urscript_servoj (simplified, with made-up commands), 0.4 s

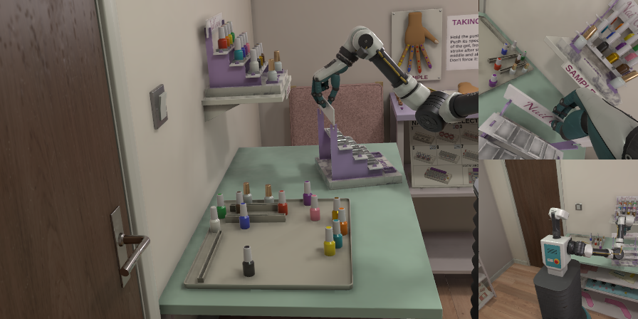R joints 56 50 93 57 -100 -7, 552 -474 244, 7 -1 -100, 97 22 7, 0, tips 14 39 124, 23 53 125, 6 53 125, -10 43 56, -22 42 51. Torso joints 248. Base. Camera 484 1395 691, 18 -93 -31, -98 -16 -8
servoj([0.9714, 0.8669, 1.6293, 0.9914, -1.7454, -0.1199])
rq_move(255)
set_thumb([0.014, 0.039, 0.124])
set_index([0.023, 0.053, 0.125])
set_middle([0.006, 0.053, 0.125])
set_ring([-0.010, 0.043, 0.056])
set_little([-0.022, 0.042, 0.051])
set_torso([0.248])
set_base([0.000, 0.000, 0.0000])

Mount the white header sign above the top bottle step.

servoj([0.9355, 0.8778, 1.6413, 0.9998, -1.7177, -0.1150])
set_thumb([0.015, 0.051, 0.120])
set_index([0.022, 0.047, 0.123])
set_middle([0.005, 0.047, 0.122])
set_little([-0.021, 0.041, 0.051])
set_base([0.000, 0.000, -0.0004])
